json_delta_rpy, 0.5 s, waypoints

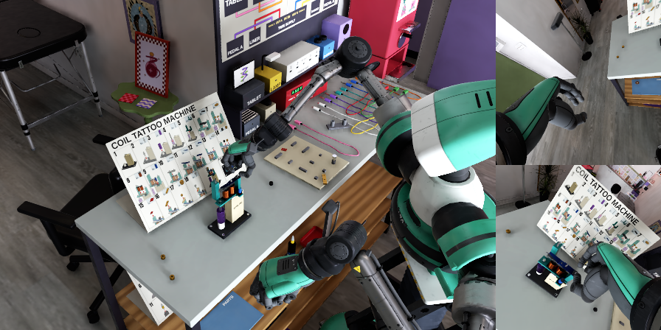R 524 -249 1071, 9 10 -99, 81 -58 1, 5, tips 18 32 106, 18 61 108, 7 43 73, -10 42 63, -21 39 58. L 470 254 1197, 0 0 -100, -98 18 0, 21, tips 15 -29 124, 24 -65 125, 6 -65 126, -10 -40 66, -21 -40 59. Base. Camera 562 742 1950, -5 -76 -65, -100 7 0

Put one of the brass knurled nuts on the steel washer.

{"right": {"position": {"x": 0.4, "y": -0.1, "z": 13.5}, "rotation": {"roll": 0.0, "pitch": 0.1, "yaw": 0.0}, "index": {"index_x": -0.3, "index_y": -0.1, "index_z": 0.3}, "middle": {"middle_x": 0.0, "middle_y": 0.5, "middle_z": 0.7}, "ring": {"ring_x": 0.0, "ring_y": -1.0, "ring_z": 1.6}, "little": {"little_x": 0.3, "little_y": -0.1, "little_z": 0.7}}, "left": {"position": {"x": -0.2, "y": -0.1, "z": 0.1}, "grip": 0.24, "thumb": {"thumb_x": 0.0, "thumb_y": 2.0, "thumb_z": 1.0}, "index": {"index_x": 0.0, "index_y": -2.0, "index_z": 1.0}, "middle": {"middle_x": 0.0, "middle_y": 0.0, "middle_z": -1.0}, "ring": {"ring_x": 0.0, "ring_y": 0.1, "ring_z": 0.0}, "little": {"little_x": 0.2, "little_y": 0.0, "little_z": 0.0}}}
